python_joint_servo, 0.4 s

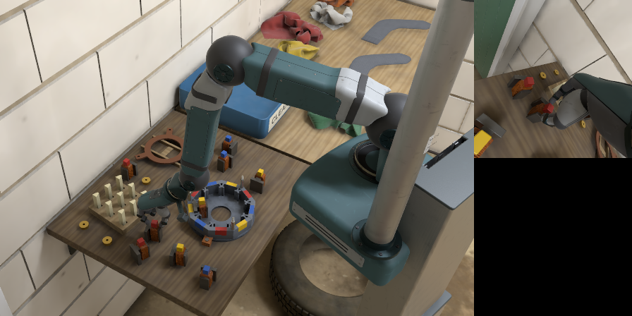R joints -32 74 100 -31 -7, 502 289 71, 5 -6 -100, 79 61 0, 14, tips 15 26 124, 15 67 126, 6 44 74. Torso joints 903. Base. Camera -327 785 1214, 53 -50 -68, -66 -75 5
arm.servo_j([-0.558, 1.283, 1.743, -0.538, -0.125])
arm.gripper.move(0.014)
arm.move_thumb(0.015, 0.026, 0.124)
arm.move_index(0.015, 0.067, 0.126)
arm.move_middle(0.006, 0.044, 0.074)
torso.move(0.903)
base.move(0.000, 0.000, 0.000)

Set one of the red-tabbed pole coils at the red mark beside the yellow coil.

arm.servo_j([-0.559, 1.282, 1.744, -0.539, -0.124])
arm.gripper.move(0.007)
arm.move_thumb(0.015, 0.030, 0.124)
arm.move_index(0.016, 0.060, 0.126)
base.move(0.000, 0.000, -0.001)
